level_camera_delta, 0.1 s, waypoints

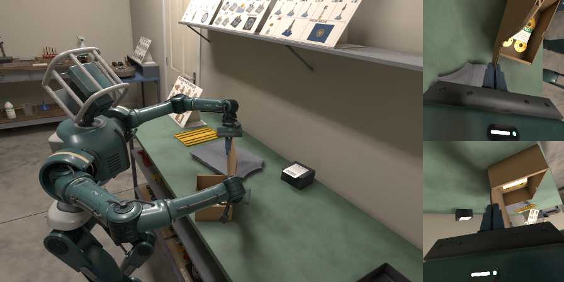R 104 622 778, 10 71 69, -99 -1 15, 2. L 104 598 1073, 3 95 -31, -99 -1 -11, 2. Base. Camera 781, 2 45 89, 100 -4 0

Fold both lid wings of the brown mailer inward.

R490500502499519500498 L492500498500481500498 B500500500
